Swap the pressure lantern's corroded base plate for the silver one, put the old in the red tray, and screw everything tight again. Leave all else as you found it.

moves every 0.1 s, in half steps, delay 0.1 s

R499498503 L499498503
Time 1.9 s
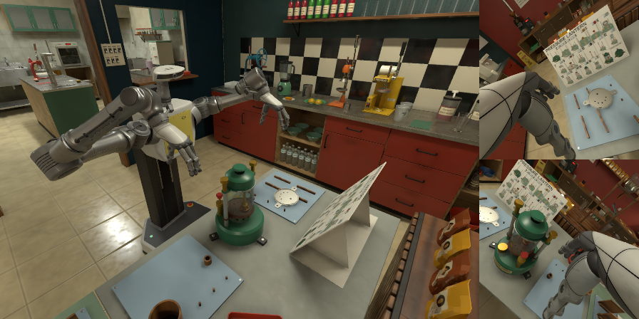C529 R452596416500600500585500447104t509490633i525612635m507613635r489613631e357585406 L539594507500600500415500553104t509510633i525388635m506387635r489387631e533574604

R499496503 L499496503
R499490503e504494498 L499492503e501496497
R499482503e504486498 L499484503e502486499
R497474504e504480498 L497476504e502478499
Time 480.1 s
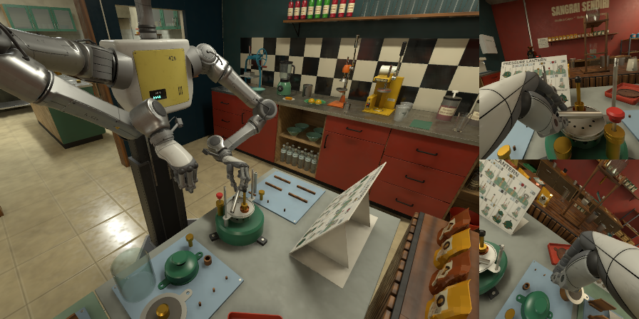C529 R458601383502600500575499433000t518545633i518558636m507548573r489544565e375503356 L499635437509578438414538535008t517462634i526437636m507439635r489453560e532585536

R439528451e414528506 L496482498514496505500t500488496
R458520465 L496482498512496503500t500488496
R475510481501502502500 L497482500512496503500t500488496
L497482500514496502500t500488496
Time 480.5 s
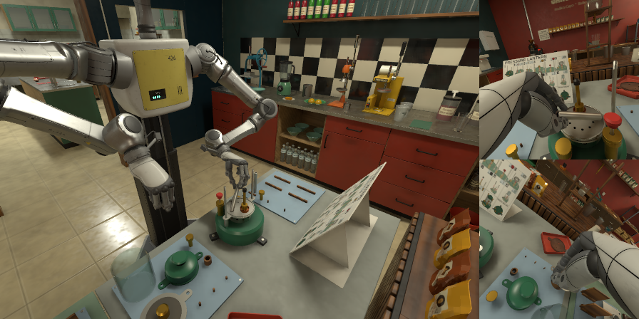C529 R447606373501600500575499434000t518545633i518558636m507548573r489544565e362506357 L498632437508583445412532536008t517462634i526437636m507439635r489453560e533584534

R500498503500500500500 L497482500514494502500t500488496e504494472
L496480498515494503500t500487496i498508497
L495478496515496503500t500486495m500506497
L496474498515496503500t500484495i498510497m500507497
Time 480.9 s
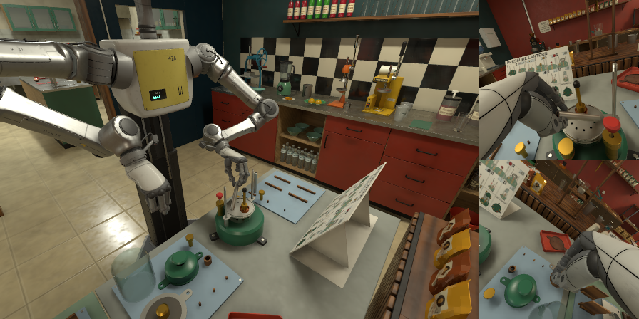C529 R446606372500600500574500433000t518545633i518558636m507548573r489544565e360506357 L497628436508589455410526536008t517462634i526437636m507439635r489453560e533583528

L498472497515496503500t500484494i499510496
Rt500503499 L498472494517498502500t500483494i498510496
L496474495518498504500t500483494m499508496
L496472495518498504500t500483494e505484464
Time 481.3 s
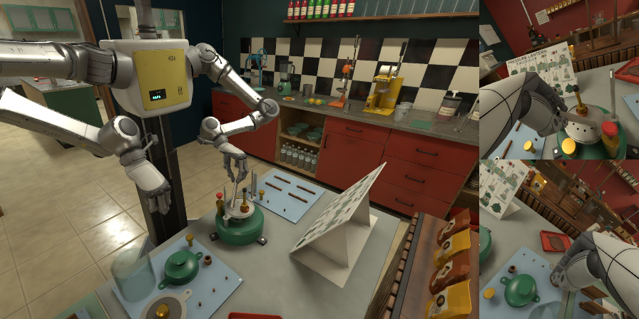C529 R445606372500600500574500433000t518545633i518558636m507548573r489544565e360506357 L497623435506594466409519537006t517461633i526439635m507439635r489453560e533582522

L496472495517498502500t500483494e503482462
L498472494517498502500t500483494
L499472496518498504500t500483494m500507497
L496472495517498502500t500483494e501482462
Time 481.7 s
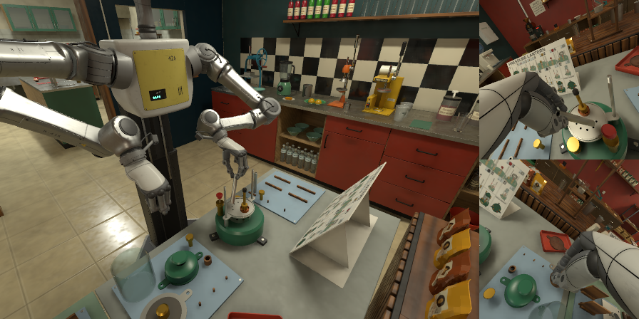C529 R446606372500600500574500433000t518545633i518558636m507548573r489544565e360506357 L496617434504598480408512537006t517461633i525439635m506440635r489453560e533579515

L494472492517498502500t500483494e515452448
L494472492518498504500t500483494e536402432
L499474496517498502500t500483494e537388436
L502476499514496502500t500483494e521420456
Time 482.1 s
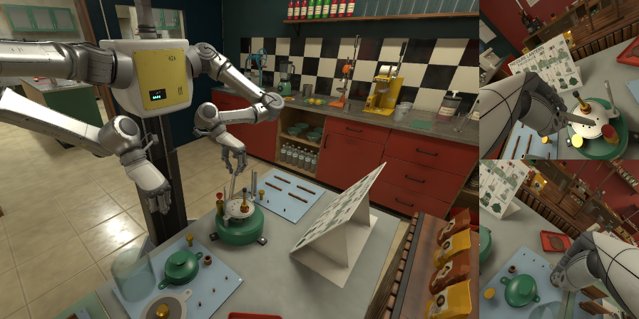C529 R446606372500600500574500433000t518545633i518558636m507548573r489544565e360506357 L495612433502600493407505537006t517461633i525438635m506439635r489453560e537568503

L501482502510498503500t499483494e507460477
L500490503t499483494
Lt499483494
Lt499483494
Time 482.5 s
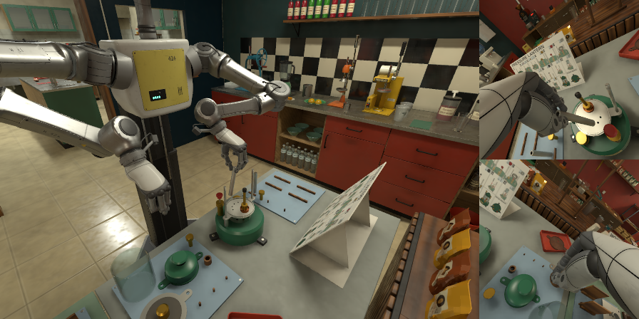C529 R446606372500600500574500433000t518545633i518558636m507548573r489544565e360506357 L495609432501600500407501536006t517461633i525438635m506439635r489453560e539557497

Lt499483494
Lt499483494
Lt499483494
R502498503 Lt499483494
R504498505 Lt499483494
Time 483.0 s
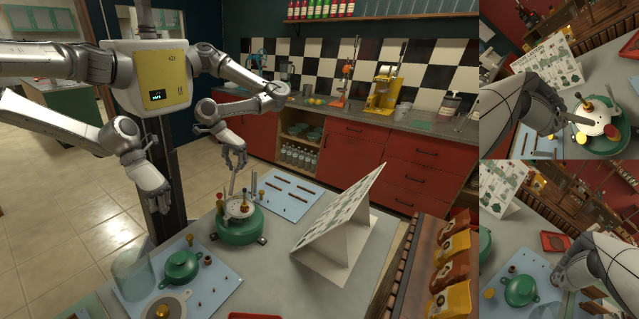C529 R446607372500600500574500433000t518545633i518558636m507548573r489544565e360506357 L495609432501600500407501536006t517461633i525438635m506439635r489453560e539557497

Lt499483494
Lt498483494
Rt500502499 Lt498483494
L500494503t498483494
L500476503t498483494e507470490
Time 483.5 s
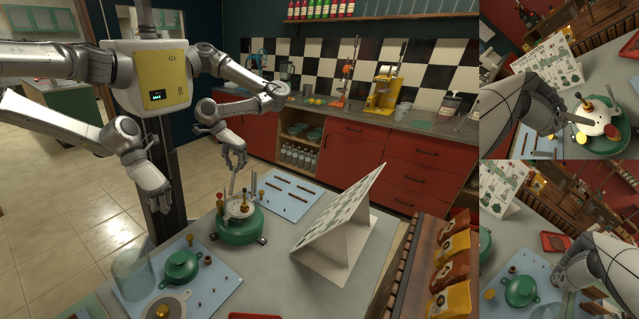C529 R446607372500600500574500433000t518544633i518558635m507548573r489544565e360507357 L495608432501600500407501536006t517461633i525438635m506439635r489453560e539557497

L500456503t498483494e514440482
L500442503t498483494e516418478
L500434503t498483494e514400476
L498424501503502500500t498483494e514374476
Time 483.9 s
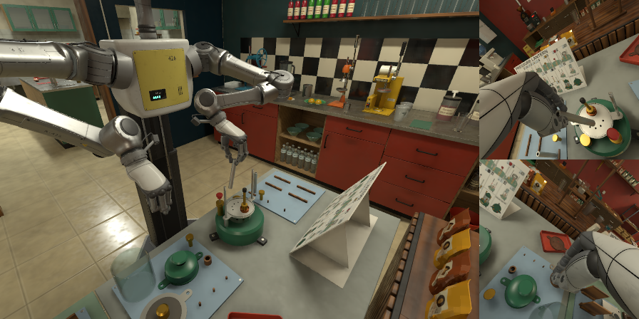C529 R446607372500600500574500433000t518544633i518557635m507548573r489544565e360506357 L495599432501600499407501536006t517461633i525438635m506439635r489453560e541546494

Re503504500 L496418498502508499500t498483494e504354476
L488428481504534492500t498483494e492340476
L483444465506562485500t497483494e487370487
L481456456508576484500t497483494e491426502
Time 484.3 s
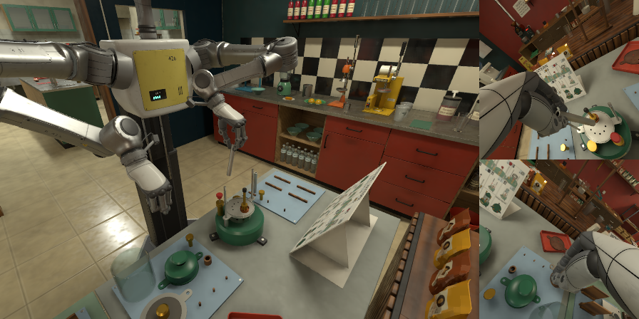C529 R446606372500600500574500433000t518544633i518557635m507548573r489544565e360507357 L494583429506600501415505552006t517461633i525438635m506439635r489453560e542515488

Rt500503499 L482464453508580484500t497483494e505470516
L483466455505582484500t497483494e506478521
L481468456505582484500t497483494e508472524
L481466456504582482500t497483494e506468524
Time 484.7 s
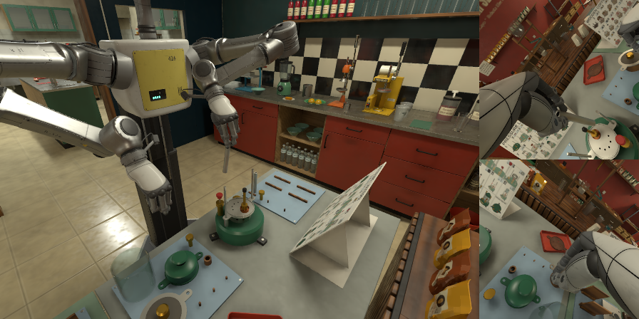C529 R446606372500600500574500433000t518544633i518557635m507548573r489544565e360507357 L490576418520598499461508592006t517461633i525438635m506439635r489453560e541503490

L481470456503578485500t497483494e506470524
L485492464503566488500t497483494m500507497e504486515
L490516475501550492500t497484494
L496530488499528496500t497484494
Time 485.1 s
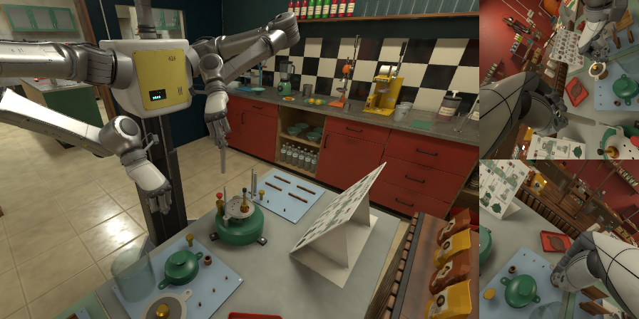C529 R446607372500600500574500433000t518544633i518557635m507548573r489544565e360507357 L486572409529595490514506599006t517461633i525438635m506439635r489453560e541496493

L502534499t496484494
L501522504t496483494
L498506504t496483494
Rt500504499 Lt496484494
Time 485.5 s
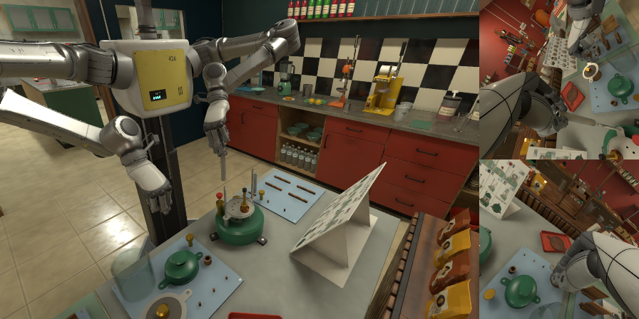C529 R446607372500600500574500433000t518544633i518557635m507548573r489544565e360507357 L487578408529595488521506598006t517461633i525438635m507439635r489453560e542502492

Lt496484494
L501500502t496484494
L504506502t496483494
L506514501t496484494i499509497
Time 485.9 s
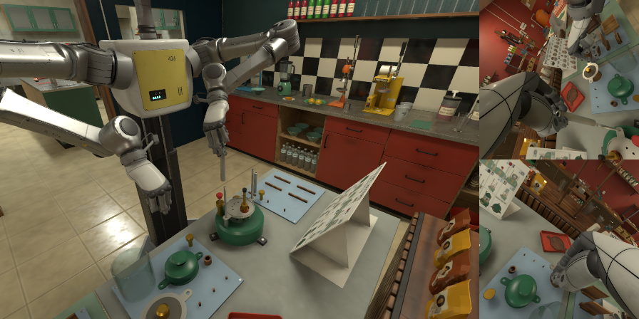C529 R446607372500600500574500433000t518545633i518558635m507548573r489544565e360507357 L486578407529595488521506598006t517461633i525438635m507439635r489453560e542502492

L504516499t496484494
L503514500t496484494
L500512503t496484494
L498510504t496484494
